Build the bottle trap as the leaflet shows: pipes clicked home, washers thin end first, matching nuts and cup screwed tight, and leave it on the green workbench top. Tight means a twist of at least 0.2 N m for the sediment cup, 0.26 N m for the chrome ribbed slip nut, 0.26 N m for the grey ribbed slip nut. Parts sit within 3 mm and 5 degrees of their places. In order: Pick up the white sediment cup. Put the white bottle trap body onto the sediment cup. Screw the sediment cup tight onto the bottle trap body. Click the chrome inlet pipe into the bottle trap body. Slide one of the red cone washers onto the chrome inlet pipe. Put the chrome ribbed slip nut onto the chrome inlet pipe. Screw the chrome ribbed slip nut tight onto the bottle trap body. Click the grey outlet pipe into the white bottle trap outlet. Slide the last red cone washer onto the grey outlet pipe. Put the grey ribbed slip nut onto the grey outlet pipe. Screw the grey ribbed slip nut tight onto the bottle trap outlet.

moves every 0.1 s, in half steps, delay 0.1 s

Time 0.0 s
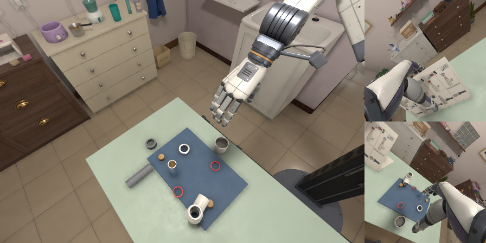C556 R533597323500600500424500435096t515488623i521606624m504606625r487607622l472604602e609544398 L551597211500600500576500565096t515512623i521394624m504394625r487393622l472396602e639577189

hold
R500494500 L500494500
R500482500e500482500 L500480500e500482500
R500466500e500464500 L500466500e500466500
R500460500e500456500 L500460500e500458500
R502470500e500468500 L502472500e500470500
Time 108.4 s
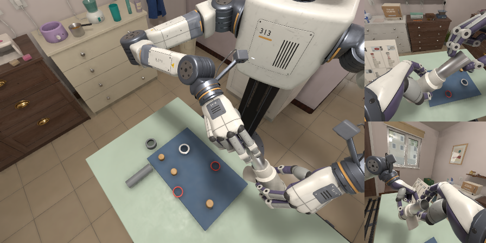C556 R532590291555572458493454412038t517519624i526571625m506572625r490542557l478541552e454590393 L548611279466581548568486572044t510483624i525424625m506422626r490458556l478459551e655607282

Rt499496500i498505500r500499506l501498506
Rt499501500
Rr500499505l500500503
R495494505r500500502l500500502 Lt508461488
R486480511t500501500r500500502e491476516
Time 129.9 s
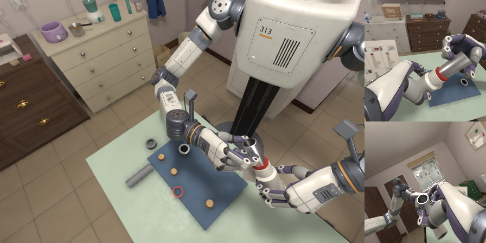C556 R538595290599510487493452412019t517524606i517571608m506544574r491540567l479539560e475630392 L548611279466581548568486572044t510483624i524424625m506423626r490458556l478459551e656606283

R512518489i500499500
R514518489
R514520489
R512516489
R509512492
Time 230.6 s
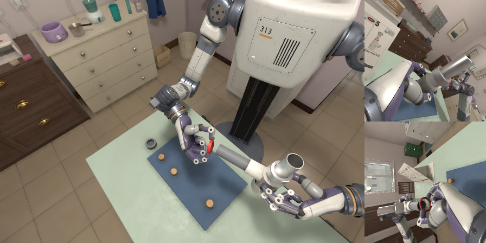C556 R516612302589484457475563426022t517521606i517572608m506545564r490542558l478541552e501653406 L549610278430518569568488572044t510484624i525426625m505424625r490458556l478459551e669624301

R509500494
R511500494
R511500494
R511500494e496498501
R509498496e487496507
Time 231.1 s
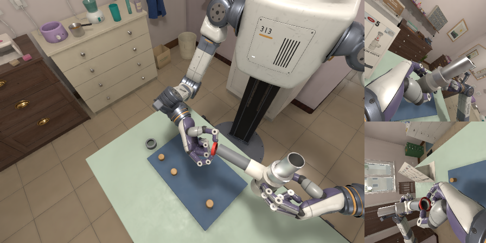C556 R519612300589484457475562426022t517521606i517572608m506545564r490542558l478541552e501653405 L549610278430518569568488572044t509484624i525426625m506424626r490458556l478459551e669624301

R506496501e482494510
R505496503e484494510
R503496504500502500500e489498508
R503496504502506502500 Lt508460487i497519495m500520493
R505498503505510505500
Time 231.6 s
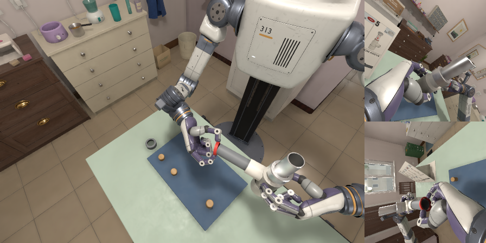C556 R520611300588485455474563427022t517521606i517572608m506545564r490542558l478541552e498652406 L549610278430518569568488572044t509484624i525426625m506424626r490458556l478459551e669624301

R504498501506512509500
R502498502506512509500
R502498500506512509500
R502500500506512509500
R504500497504510507500
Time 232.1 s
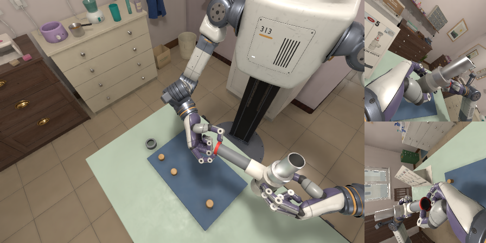C556 R520611300584493447463564433022t517521606i517572608m506545564r490542558l478541552e498652407 L549610278430518569568488572044t509484624i524426625m506424625r490458556l478459551e669624301

R504500497503508505500t499502500r500501499
R503500495503506504500 Lt509460488
hold
hold
hold
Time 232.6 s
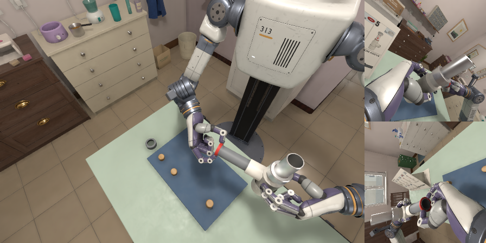C556 R521611299581497442457564436022t516521607i517571608m506545564r490542557l478541552e498652406 L549610278430518569568488572044t510484624i524426625m506424625r490458556l478459551e669624301

R502500502
hold
R506500499
R507500496
R509500494
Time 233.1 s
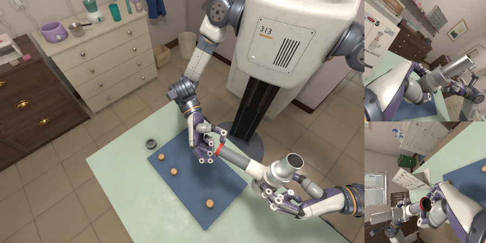C556 R522611299581497442457564436022t516521607i517571608m506545564r490542557l478541552e499652405 L549610278430518569568488572044t510484624i524426625m506424625r490458556l478459551e669624301

R511500492
R511500492
R509500494
hold
hold
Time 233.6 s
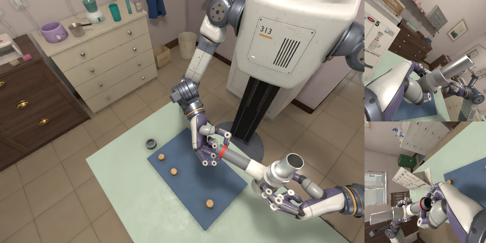C556 R524611297581497442457564436022t516521607i517571608m506545564r490542557l478541552e500652404 L549610278430518569568488572044t510484624i524426625m506424625r490458556l478459551e669624301

hold
Rt500502499i500497499
Rt500501500i500499500
Rt500498500i500502500
Rt499496500i500504500
Rt499495500i500504500
Rt500497500
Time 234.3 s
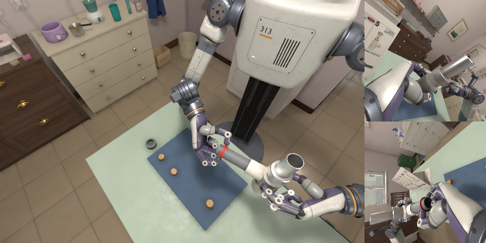C556 R524611297581497442457564436026t516518607i517575608m506545564r490542557l478541552e500652404 L549610278430518569568488572044t510484624i524426625m506424625r490458556l478459551e669624301

R500500500t500499500 Lt506459488
hold
R498500502497504496500
R493502508491516488500
R490504510485528477500e544526554
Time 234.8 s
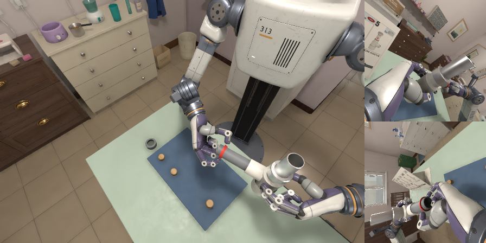C556 R523611297580495440457564436029t516516607i517576608m506545564r490542557l478541552e502654406 L549610278430518569568488572044t509484624i524426625m506424625r490458556l478459551e669624301

R492504510477538466500m500499504r500499504l500500502e560528569
R496504509471542459500t501506500i500495500m500499510r500498509l501498507e574528570
R499504504468544456500e594528558
R502502502469544458500i500495500e606522539
R506500499474538463500e617514520
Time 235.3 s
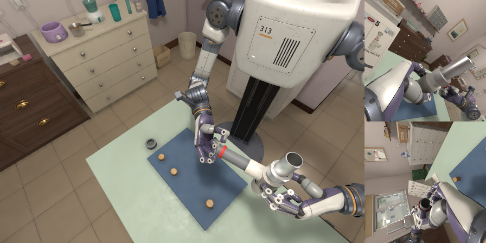C556 R521611298553462424456564437023t516520607i517573608m506543573r490540565l479540558e516659419 L549610278430518569568488572044t509484624i524426625m506424625r490458556l478459551e669624301

R506500499480530472500
R507500496486520481500t500501500e587500498
R509500494491512488500t500499499i501497499r500500499e552498495
R511500492i500499500r499500500e521500494
R514500489t500501499i500497499e509500492
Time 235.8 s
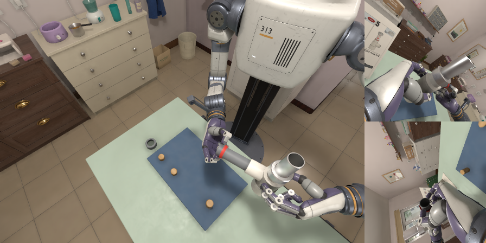C556 R522610297524440423456564437019t517522607i517569607m506544574r490540566l479539559e540661420 L549610278430518569568488572044t509484624i524426625m506424625r490458556l478459551e669624301

R523500485t500505499i500496499m500500497r500500497l500500498e504500489
R529500482t500502500i500501500m500500501r501500500l500500501e503500487
R528500480m500500501r500500501l500500501e505500485
R528500480t500499501i499504501r500500502e505500483
R528500480e505498483
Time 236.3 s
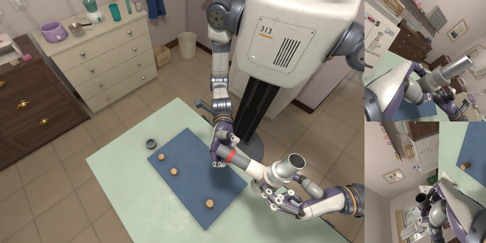C556 R527610294523440423456564437017t517524606i517569607m506543574r490540565l479539559e541660418 L549610278430518569568488572044t509484624i524426625m506424625r490458556l478459551e669624301

R529500482i500501500e503498485
R529500482i500499500e503498483
R525500482i500499500e503498485
R518500486e499500488
R511500492e496500493
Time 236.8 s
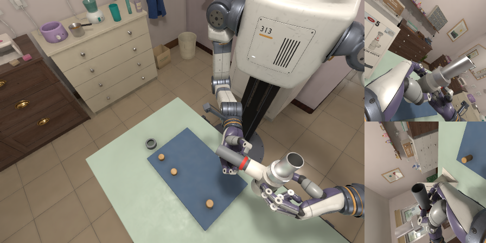C556 R534610289523440423456564437018t517524607i517570608m506544574r490540566l479539560e542660414 L549610278430518569568488572044t509484624i524426625m506424625r490458556l478459551e669624301

R505500497e493500497 Lt508459487
R506500499e493500497
Re496500499
hold
hold
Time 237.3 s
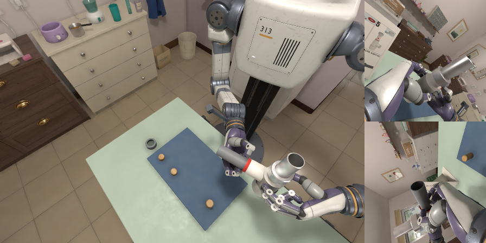C556 R535610288523440423456564437018t517524606i517570607m506544574r490540566l479539560e541660413 L550610278430518569568488572044t509485624i524426625m506424625r490458556l478459551e669624301

Rt498490501i498509500
Rt497489501i498511500
Rt497488500i498512500
Rt500497499
R497504507t501501500i500499500
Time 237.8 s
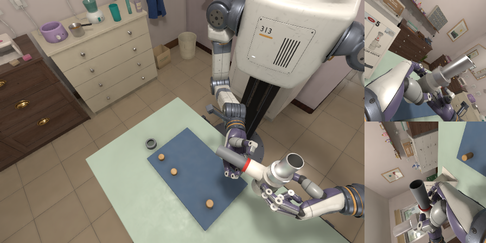C556 R535610288524440423456564437035t515513608i515582607m506544574r490540566l479539560e541660413 L549610278430518569568488572044t510485624i524426625m506424625r490458556l478459551e669624301

R494516520t501502499e485504526
R485530538502502502500i500496500e477504548
R475544554506502507500t500501500i500498500e472502571
R457548560514506519500e458500574
R437548550531512539500e432496557
